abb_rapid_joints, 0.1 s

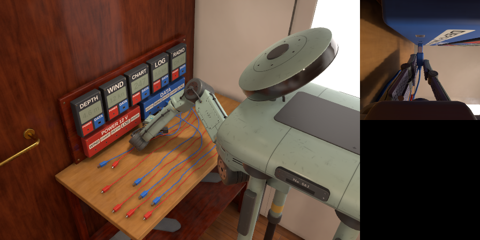R joints 36 106 -136 97 42 -111 51, 783 -265 849, 24 -97 -1, 2 -1 100, 14. Torso joints 613. Base. Camera -122 740 1832, 50 -62 -61, -78 -63 0
MoveAbsJ [36.3,106.1,-136.4,97.0,41.8,-111.4,50.8], vmax, fine, tool0;
g_MoveTo 13.9;
Set_torso [613.3];
Set_base [0.0,0.0,0.0];

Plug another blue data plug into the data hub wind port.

MoveAbsJ [36.1,106.0,-136.4,96.5,41.4,-110.9,50.5], vmax, fine, tool0;
g_MoveTo 0.0;
